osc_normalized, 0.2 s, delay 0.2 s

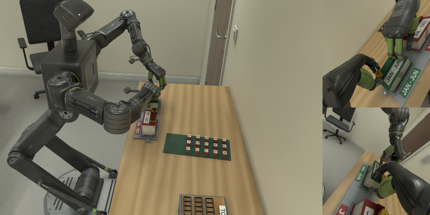R 372 26 76, 0 29 -96, 1 96 29, 33, tips 15 22 125, 24 71 125, 6 70 125, -10 41 65, -21 39 60. L 401 140 92, 5 -4 -100, -89 45 -7, 22, tips 17 -28 124, 24 -67 126, 6 -63 124, -10 -41 56, -22 -42 51. Base. Camera 469 -1238 880, -2 84 -55, 100 5 3

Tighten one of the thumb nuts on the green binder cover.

[0.000, -0.002, 0.000, 0.000, 0.000, 0.000, 0.31, 0.000, 0.000, 0.000, 0.000, 0.000, 0.000, 0.000, 0.000, 0.000, 0.000, 0.000, 0.000, 0.000, 0.000, 0.000, 0.003, -0.005, 0.005, 0.007, -0.014, 0.555, 0.30, -0.007, -0.006, 0.000, 0.000, 0.000, 0.000, 0.000, 0.012, -0.001, 0.000, 0.000, 0.000, -0.006, 0.001, -0.002, 0.000, 0.000, 0.000]
